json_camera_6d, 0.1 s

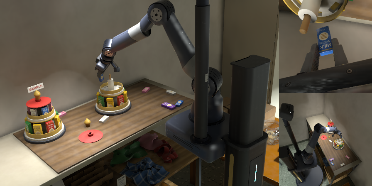R -209 -108 1856, -29 51 81, -46 66 -59, 27. Base. Camera 890, -6 -91 -42
{"arm": {"position": [-0.209, -0.108, 1.856], "rotation": [0.838, 0.545, -0.042, -0.461, 0.664, -0.588], "gripper": 0.027}, "base": [0.000, 0.000, 0.000]}

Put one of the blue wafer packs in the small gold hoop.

{"arm": {"position": [-0.189, -0.109, 1.878], "rotation": [0.671, 0.712, -0.206, -0.672, 0.467, -0.575], "gripper": 0.022}, "base": [0.000, 0.000, 0.000]}
